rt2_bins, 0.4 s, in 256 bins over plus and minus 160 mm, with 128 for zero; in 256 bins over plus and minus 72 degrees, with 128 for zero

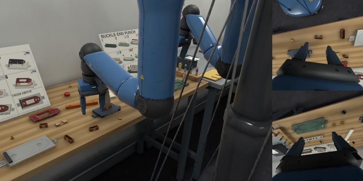R 396 -294 1051, 25 0 -97, 0 100 0, 94. L 382 201 932, 6 -3 -100, 31 95 -1, 61. Base. Camera -304 613 1380, 67 -62 -42, -66 -75 4

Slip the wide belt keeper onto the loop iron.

0 128 128 128 128 128 128 0 125 172 121 125 120 74 90 128 128 128
